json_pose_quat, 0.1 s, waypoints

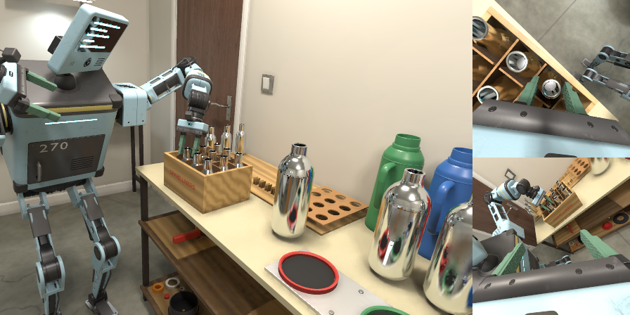R 437 -123 392, -6 88 -48, 84 -21 -50, 110. L 416 325 170, 14 -32 -94, -92 -40 0, 47. Base. Camera 1337 -351 542, -66 68 -32, 70 71 8
{"right": {"position": [0.437, -0.123, 0.392], "rotation": [0.461, -0.748, -0.425, -0.221], "gripper": 0.110}, "left": {"position": [0.416, 0.325, 0.170], "rotation": [0.096, 0.822, -0.541, 0.150], "gripper": 0.047}, "base": [0.000, 0.000, 0.000]}

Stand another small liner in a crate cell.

{"right": {"position": [0.437, -0.122, 0.391], "rotation": [0.459, -0.747, -0.427, -0.221]}, "left": {"position": [0.414, 0.328, 0.186], "rotation": [0.096, 0.821, -0.544, 0.146]}}
